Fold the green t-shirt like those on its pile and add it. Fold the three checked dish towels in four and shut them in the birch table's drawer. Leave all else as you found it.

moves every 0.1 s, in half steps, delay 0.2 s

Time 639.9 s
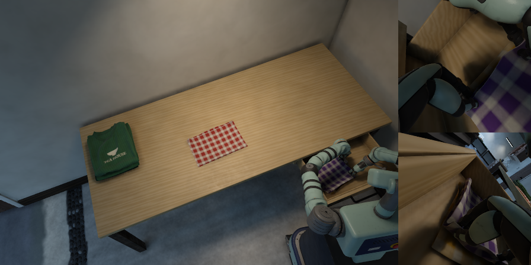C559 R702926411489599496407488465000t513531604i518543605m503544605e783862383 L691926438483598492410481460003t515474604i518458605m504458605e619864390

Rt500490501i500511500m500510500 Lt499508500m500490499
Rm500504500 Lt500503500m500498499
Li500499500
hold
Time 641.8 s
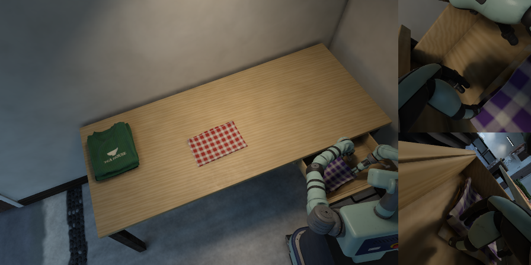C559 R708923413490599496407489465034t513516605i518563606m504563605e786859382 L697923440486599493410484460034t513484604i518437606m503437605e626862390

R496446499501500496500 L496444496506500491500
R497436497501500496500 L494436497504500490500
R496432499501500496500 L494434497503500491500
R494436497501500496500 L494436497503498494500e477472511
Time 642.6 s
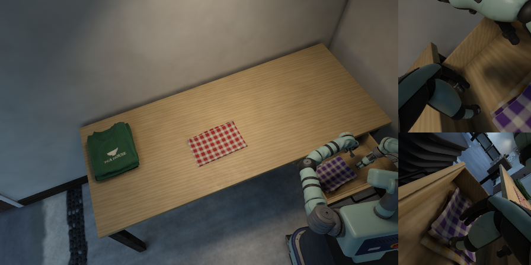C559 R707901413496600498406495466034t513516605i518563606m504563605e788845384 L696901440496600499410496457034t513484604i518437606m503437605e612854395

R453444482499506499500 L450444488500496497500
R446444478499506499500 L442444485500494497500
R438446475501506499500 L435446484500494497500
R433446474501506499500e462480541 L428446482500496497500
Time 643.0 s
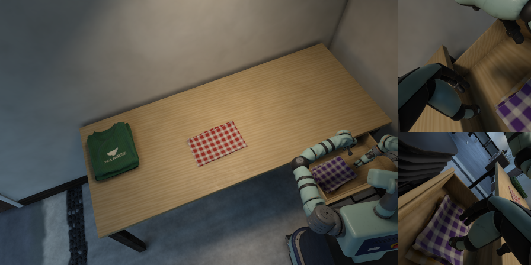C559 R698889410497600499405497470034t513516605i518563606m504563605e785841389 L687889438499600500411499454034t513484604i518437606m503437605e599848395

R428446471500506500500 L422446482501496499500
R422446468500506500500 L416446482501494499500
R438458475 L432458484500496497500
R470478487 L467478490
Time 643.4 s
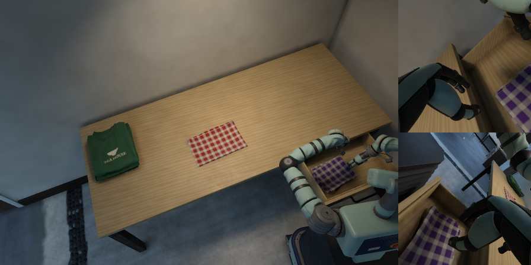C559 R683877404498600500403498475034t513516605i518563606m504563605e775836399 L671877435501600501413501451034t513484604i518437606m503437605e582843391

L494494497
hold
R501498499 L501498499
hold
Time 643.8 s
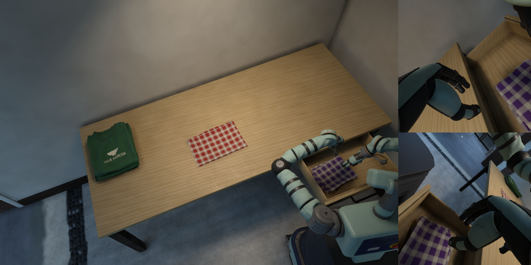C559 R677873402498600500403498475034t513516605i518563606m504563605e772835401 L665874433502600501414502450034t513484604i518437606m503437605e579842389

hold
L496498499
hold
hold
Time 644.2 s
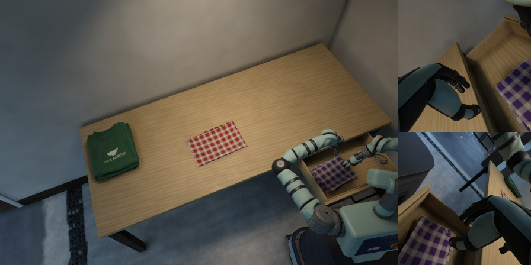C559 R677874402498600500403498475034t513516605i518563606m504563605e772835401 L664874433502600501413502450034t513484604i518437606m503437605e579842389

hold
B500503500
B500512500
B499524500
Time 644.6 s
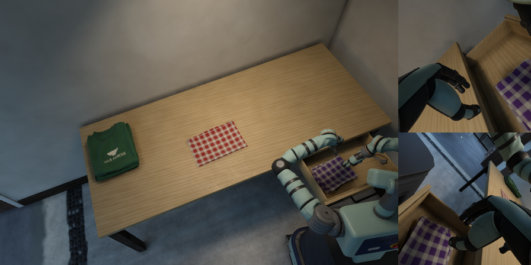C559 R677874402498600500403498475034t513516605i518563606m504563605e771835401 L664874433502600501414502450034t513484604i518437606m503437605e578842389

B499536500
B499546501
B499554501
R497498497 B499560501
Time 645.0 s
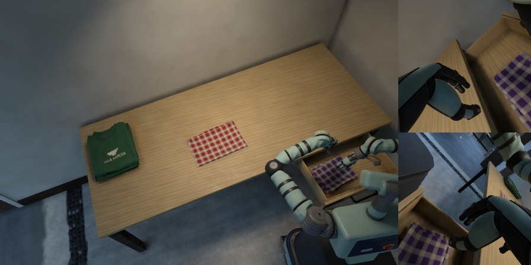C559 R662873400498600500403498475034t513516605i518563606m504563605e756835399 L649874431502600501414502450034t513484604i518437606m503437605e563842386

B499563501
B498562501
B498559501
B499554501
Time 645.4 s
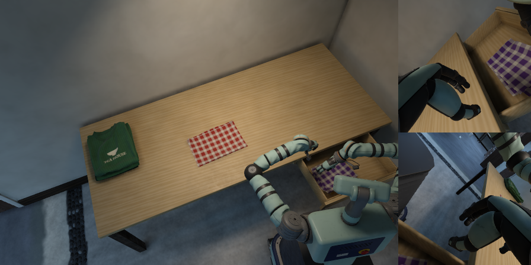C559 R635874395498600499403498475034t513516605i518563606m504563605e730835394 L622874426502600501414502450034t513484604i518437606m503437605e537842381

B499546501
B499536501
B500524501
B500512500
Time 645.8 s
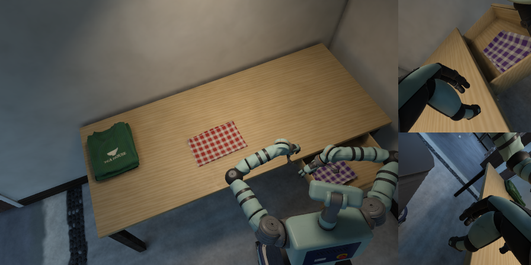C559 R613874391499600500403498475034t513516605i518563606m504563605e709835391 L601874422502600501414502449034t513484604i518437606m503437605e516842377

B501506500
B504510500
B508520499
B511531498
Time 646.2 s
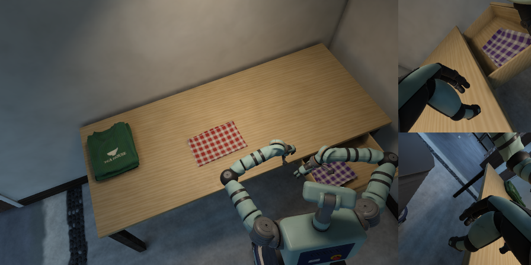C559 R611874391497600500403497475034t513516605i518563606m504563605e704835391 L598874422501600501414502449034t513484604i518437606m503437605e511842377

B514540497
B517547497
B520553497
B522557497
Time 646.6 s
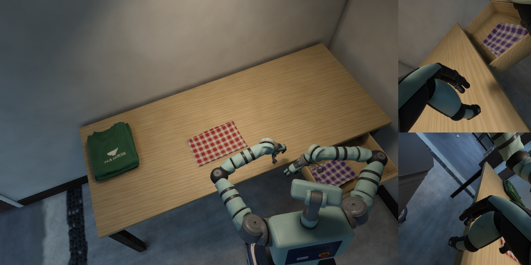C559 R592873394498600500403498475034t513516605i518563606m504563605e687835394 L580874426502600501414502450034t513484604i518437606m503437605e494842381

B522561497
B523562497
B523562496
B522560496
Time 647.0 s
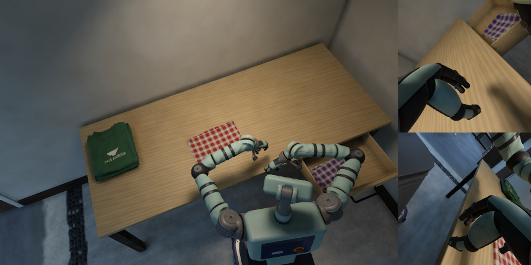C559 R566874400498600499403498476034t513516605i518563606m504563605e661835398 L554874432502600501413502451034t513484604i518437606m503437605e468842388

B520557497
B519551498
B517544498
B513536498
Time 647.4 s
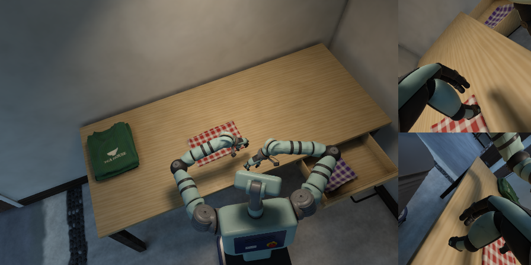C559 R541874406498600500403498477034t513516605i518563606m504563605e636835403 L529874438502600501413502452034t513484604i518437606m503437605e443842395

B510528498
B507518499
B503508499
hold
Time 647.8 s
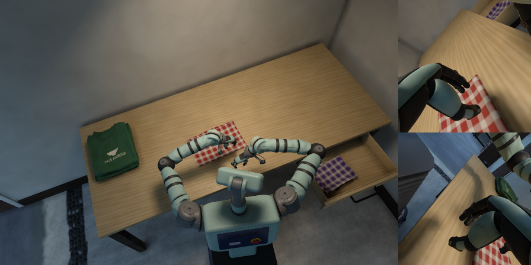C559 R528873409498600500402498478034t513516605i518563606m504563605e623835405 L516874441502600501412502452034t513484604i518437606m503437605e430842398

hold
hold
hold
hold
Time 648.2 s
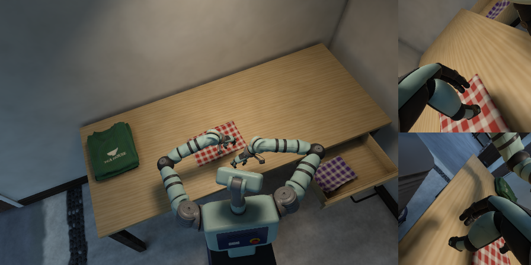C559 R529873409498600500402498478034t513516605i518563606m504563605e623835405 L517874441502600501412502452034t513484604i518437606m503437605e430842398

hold
hold
R479498524500498500500t500499500i500501500m500501500 L478498528t500502500i500498500m500498500
R458500551500494500500t500493500i500506500m500507500 L454500561500502500500t500507500i500493500m500493500
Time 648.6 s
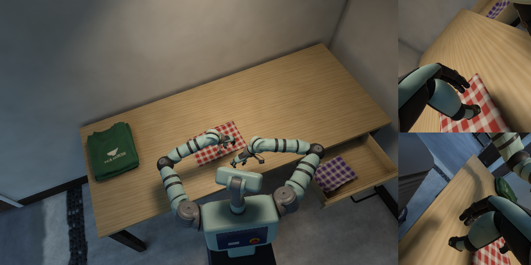C559 R528874409498600500402498478034t513516605i518563606m504563605e623835405 L516874441502600501412502452034t513484604i518437606m503437605e430842399

R450506560500494500500 L444504571
R451508556501494499500 L445508567500502500500
R457506550503494500500 L452506560
R461508546501494501500 L458506554501502501500
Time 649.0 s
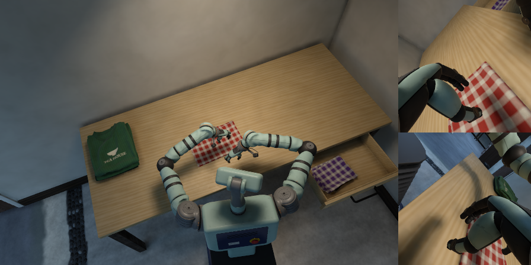C559 R519875421499600499404498474046t513510605i518569606m504569605e611838412 L506875455502600500411502454047t513490604i518431606m503431605e429843398

R466510543501494501500 L462508550
R468512541501494501500 L465512547503502500500
R469514537501494501500 L468514544
R472518531503494500500 L472516540501502501500
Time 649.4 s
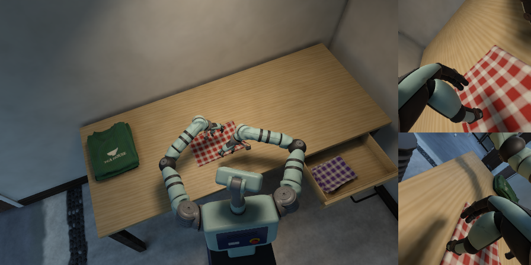C559 R511878431498600499405498469047t513510605i518569606m504569605e601841416 L497878467502600500411502455048t513491604i518430606m503430605e433845399

R478520528503496500500 L475518534501502501500
R479524527501496501500 L476522530501504501500
R480528523500494500500 L480526526
R485526518 L483528520500502500500
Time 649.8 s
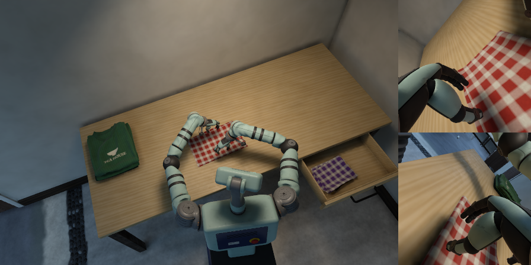C559 R505883439498600499406498465047t513510605i518569606m504569605e592845418 L491883476502600501410502457048t513491604i518430606m503430605e438846401

R492516509503498500500 L490516510
L497502500
hold
hold
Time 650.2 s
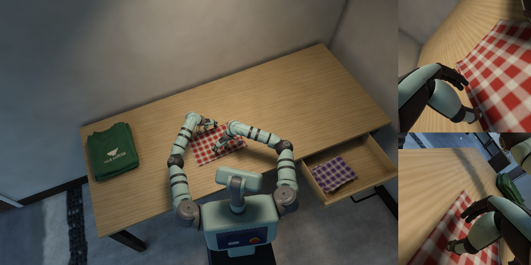C559 R503887441498600499407498463047t513510605i518569606m504569605e588847418 L489887479502600500409502458048t513491604i518430606m503430605e442847402

hold
hold
R503496500 L501496496
hold
L501496496
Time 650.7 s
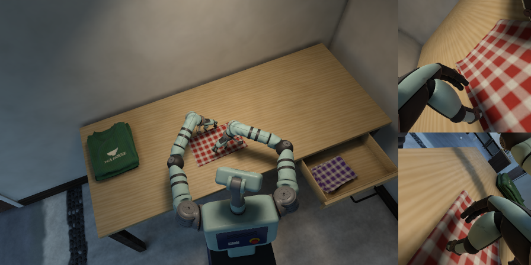C559 R503887441498600500407498463047t513510605i518569606m504569605e589847418 L489887479502600500409502458048t513491604i518430606m503430605e442847402

hold
hold
R500512497 L501510496
R500526497 L500524494
R501528499 L500528494
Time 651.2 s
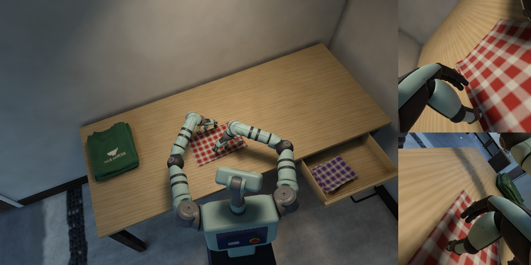C559 R503888441498600500407498463047t513510605i518569606m504569605e589848418 L489888479502600500409502458048t513491604i518430606m503430605e442848402

R501522499 L500524494
R500518497 L500518494
R500514497500500500500 L501514496
R500512497 L500512497
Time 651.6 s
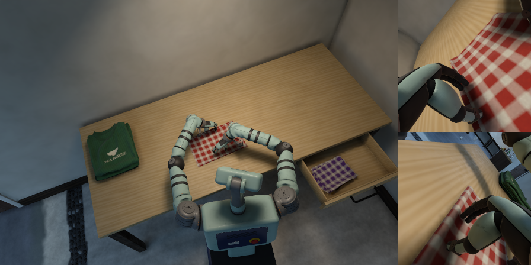C559 R503894442498600500407498463047t513510605i518569606m504569605e588852417 L489894479502600500409502458048t513491604i518430606m503430605e443851402

R500512497 L500510497
R501508499 L499506496
R501504499 L500504494
L499506496
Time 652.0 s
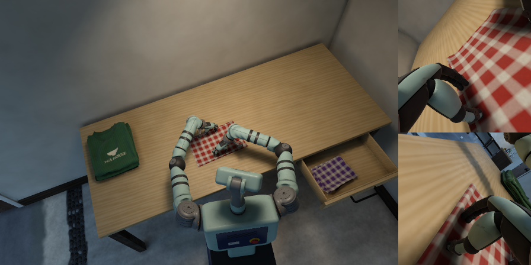C559 R503897441498600499407498463047t513509605i518569606m504569605e588853417 L489897479502600501409502458048t512491604i518430606m503430605e444852401

Lt501500501
R500504500 L500504497500500500500
hold
Ri500501500
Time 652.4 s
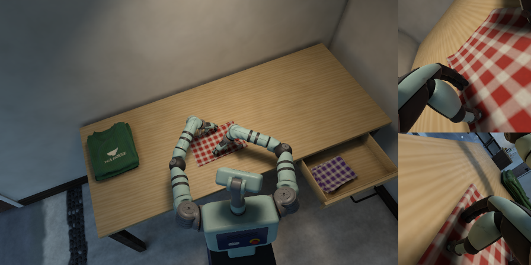C559 R503897441499600500407499463047t512509605i518569606m504569605e588853417 L489897479501600501409502458048t512491604i518430606m503430605e444852401

Rt501504500i500497500m500497500 Lt501498500i500502500m500503501
Rt500506500i500495500m500495500 Lt501496500i500504500m500505501
Li500504500m500505500
Ri500495500m500495500 Li500505500m500506500
Ri500494500m500495500 Lt501495500i500505500m500505500
